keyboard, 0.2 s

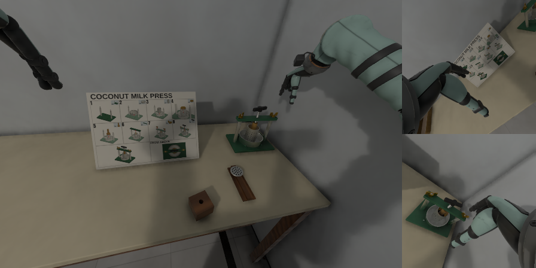R 322 150 483, 0 100 1, 6 -1 100, 53, tips 13 -7 104, 12 82 106, 5 36 62. L -201 61 151, 0 100 0, 20 0 -98, 81, tips 13 10 103, 18 -89 104, 3 -90 105. Base. Camera 451, 3 57 82, 100 -6 0

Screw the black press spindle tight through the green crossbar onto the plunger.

R> d7 r18 s36
